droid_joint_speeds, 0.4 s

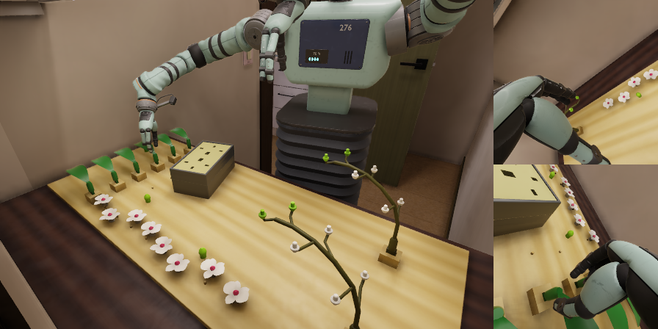R joints -17 71 7 100 105 -53 -14, 363 -489 96, 1 5 -100, 93 37 3, 21, tips 13 16 105, 13 61 105, 5 37 63. L joints 112 35 -78 99 108 -103 122, 466 -41 377, 0 0 -100, -100 0 0, 81, tips 13 10 103, 18 -89 104, 3 -89 105. Torso joints 320. Base. Camera 966 129 474, -79 -37 -49, -41 91 -3

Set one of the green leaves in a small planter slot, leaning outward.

[0.06, -0.12, -0.11, -0.09, -0.08, 0.04, -0.10, 0.85, 0.000, 0.017, -0.003, 0.000, -0.019, -0.003, 0.000, 0.000, -0.003, 0.00, 0.00, 0.00, 0.00, 0.00, 0.00, 0.00, 0.00, 0.000, 0.000, 0.000, 0.000, 0.000, 0.000, 0.000, 0.000, 0.000, 0.000, 0.000, 0.000, 0.000]
